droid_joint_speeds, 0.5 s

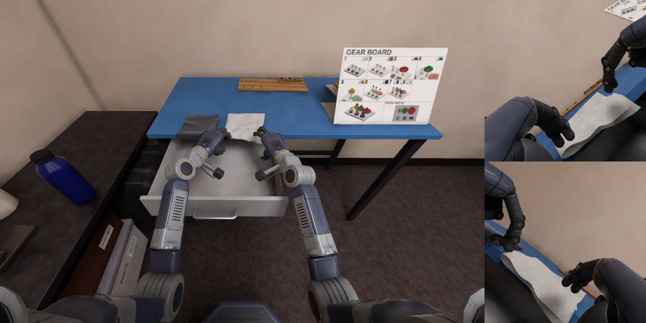R joints -4 23 -5 87 26 -29 -23, 659 -69 847, 66 25 -70, 66 24 71, 82, tips 15 -2 124, 23 95 125, 6 95 125, -10 40 66, -21 39 59. L joints -9 25 6 85 39 -36 -39, 661 67 854, 64 -31 -71, -64 31 -71, 32, tips 15 -24 124, 24 -70 125, 6 -71 125, -10 -40 66, -22 -40 59. Torso joints 460. Base. Head 0 46. Camera 114 0 1322, 70 0 -72, 0 -100 0

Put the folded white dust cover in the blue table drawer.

[0.00, 0.11, -0.02, -0.21, 0.05, 0.10, -0.05, 0.15, 0.000, 0.000, 0.000, 0.000, 0.000, 0.000, 0.000, 0.000, 0.000, 0.000, 0.000, 0.000, 0.000, 0.000, 0.000, 0.01, 0.11, -0.02, -0.18, 0.06, 0.05, -0.08, 0.36, 0.000, 0.032, 0.000, 0.000, -0.030, 0.000, 0.002, -0.030, 0.000, 0.000, 0.000, 0.000, 0.000, 0.000, 0.000, 0.000, 0.000, 0.000, 0.000, 0.00, 0.00]
